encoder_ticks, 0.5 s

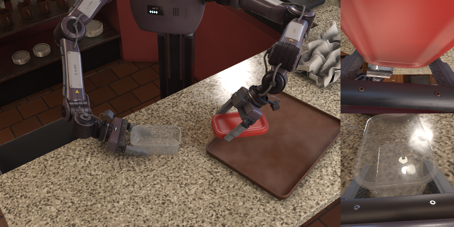R joints 82 15 -128 43 34 61 -80, 633 30 22, -11 93 -34, 99 12 0, 78. L joints 82 61 -72 77 -74 27 41, 590 277 102, 22 -63 -74, 94 33 0, 97. Torso joints 725. Camera 1506 298 1023, -71 -15 -69, -18 98 -2
2983,2223,589,2541,2437,2743,1135,78,2980,2739,1234,2927,1206,2355,2512,97,725

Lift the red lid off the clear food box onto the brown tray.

2981,2222,591,2537,2436,2746,1136,68,2909,2841,1235,2875,1247,2385,2447,87,725
